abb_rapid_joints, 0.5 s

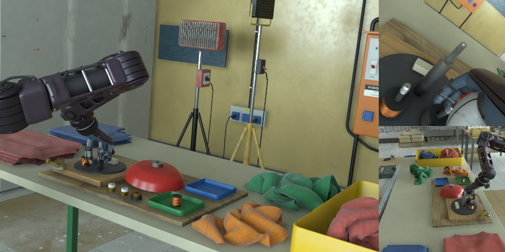R joints 109 24 -124 116 56 -70 123, 499 -51 67, 2 7 -100, 95 -32 0, 29, tips 13 18 105, 20 59 106, 5 60 105, -8 34 56, -18 33 50. Torso joints 564. Base. Camera -644 -1062 505, 84 51 -20, 53 -84 7
MoveAbsJ [109.2,24.0,-124.5,116.1,56.1,-70.4,122.5], vmax, fine, tool0;
g_MoveTo 29.4;
Set_thumb [12.9,17.7,104.6];
Set_index [19.9,59.4,105.6];
Set_middle [4.9,60.1,105.4];
Set_ring [-8.4,33.7,55.9];
Set_little [-18.1,32.6,50.4];
Set_torso [564.2];
Set_base [0.0,0.0,0.0];

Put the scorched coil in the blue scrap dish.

MoveAbsJ [108.7,24.0,-124.7,116.0,55.4,-70.4,122.8], vmax, fine, tool0;
g_MoveTo 5.9;
Set_thumb [13.7,36.3,100.8];
Set_index [19.2,47.3,103.8];
Set_middle [4.9,49.4,102.9];
Set_ring [-8.4,33.7,52.9];
Set_little [-17.1,32.6,48.4];
Set_base [0.1,0.0,0.0];
